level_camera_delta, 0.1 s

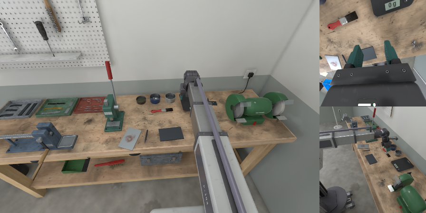R 174 594 738, 1 97 25, 100 -1 -2, 56. Base. Camera 811, 0 68 73, 100 0 0

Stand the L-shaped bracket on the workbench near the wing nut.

R552498538505501499496 B500500500
